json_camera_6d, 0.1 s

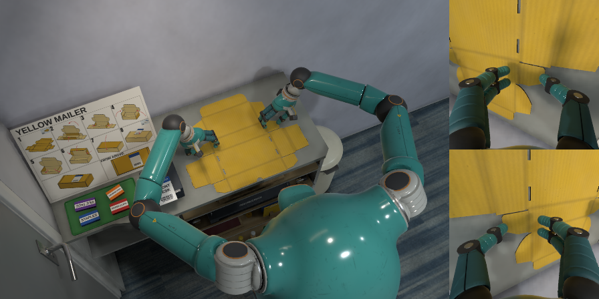R 170 -99 1696, -34 57 75, -86 13 -49, 49, tips 0 -36 145, 12 30 146, -12 30 146. L -65 -8 1657, 40 29 87, -83 52 21, 48, tips 0 34 146, 12 -31 146, -12 -31 146. Base. Camera 2332, -4 -47 -88
{"right": {"position": [0.170, -0.099, 1.696], "rotation": [0.378, 0.811, -0.446, -0.862, 0.133, -0.489], "gripper": 0.049, "thumb": [0.000, -0.036, 0.145], "index": [0.012, 0.030, 0.146], "middle": [-0.012, 0.030, 0.146]}, "left": {"position": [-0.065, -0.008, 1.657], "rotation": [0.391, 0.807, -0.443, -0.830, 0.517, 0.210], "gripper": 0.048, "thumb": [0.000, 0.034, 0.146], "index": [0.012, -0.031, 0.146], "middle": [-0.012, -0.031, 0.146]}, "base": [0.000, 0.000, 0.000]}

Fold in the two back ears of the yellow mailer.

{"right": {"position": [0.165, -0.095, 1.697], "rotation": [0.382, 0.807, -0.450, -0.854, 0.122, -0.505], "gripper": 0.049, "thumb": [0.000, -0.035, 0.147], "index": [0.012, 0.030, 0.146], "middle": [-0.012, 0.030, 0.146]}, "left": {"position": [-0.059, -0.008, 1.660], "rotation": [0.387, 0.806, -0.448, -0.822, 0.521, 0.228], "gripper": 0.048, "thumb": [0.000, 0.034, 0.147], "index": [0.012, -0.031, 0.146], "middle": [-0.012, -0.031, 0.146]}, "base": [0.000, 0.000, 0.000]}
